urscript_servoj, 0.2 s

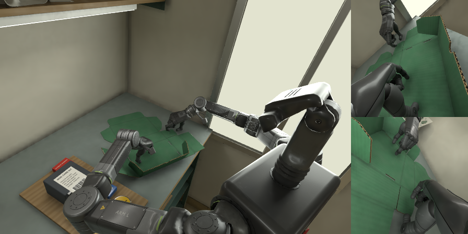R joints 68 35 -67 58 111 -57 -74, 614 -183 862, 19 15 -97, 22 96 19, 24, tips 16 20 109, 16 73 109, 6 44 73, -10 40 65, -21 39 59. L joints 68 32 -74 87 81 -54 -18, 522 52 864, 2 -2 -100, -41 91 -3, 40, tips 13 -10 119, 15 -88 123, 6 -44 75, -10 -40 66, -21 -39 60. Torso joints 289. Base. Camera -60 447 1621, 59 -56 -58, -60 -79 14
servoj([1.1875, 0.6168, -1.1737, 1.0117, 1.9365, -0.9971, -1.2915]) # right
rq_move(192) # right
set_thumb([0.016, 0.020, 0.109]) # right
set_index([0.016, 0.073, 0.109]) # right
set_middle([0.006, 0.044, 0.073]) # right
set_ring([-0.010, 0.040, 0.065]) # right
set_little([-0.021, 0.039, 0.059]) # right
servoj([1.1927, 0.5667, -1.2913, 1.5137, 1.4078, -0.9400, -0.3190]) # left
rq_move(148) # left
set_thumb([0.013, -0.010, 0.119]) # left
set_index([0.015, -0.088, 0.123]) # left
set_middle([0.006, -0.044, 0.075]) # left
set_ring([-0.010, -0.040, 0.066]) # left
set_little([-0.021, -0.039, 0.060]) # left
set_torso([0.289])
set_base([0.000, 0.000, 0.0000])

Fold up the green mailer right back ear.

servoj([1.1667, 0.5898, -1.1703, 0.9845, 1.9286, -0.9816, -1.3099]) # right
rq_move(179) # right
set_thumb([0.016, 0.017, 0.106]) # right
set_index([0.016, 0.077, 0.107]) # right
set_middle([0.007, 0.044, 0.074]) # right
set_ring([-0.010, 0.040, 0.067]) # right
set_little([-0.021, 0.038, 0.060]) # right
servoj([1.1815, 0.5557, -1.3065, 1.4909, 1.4048, -0.9453, -0.3304]) # left
rq_move(153) # left
set_thumb([0.012, -0.012, 0.119]) # left
set_index([0.016, -0.087, 0.123]) # left
set_ring([-0.010, -0.041, 0.066]) # left
set_base([0.000, 0.000, -0.0003])
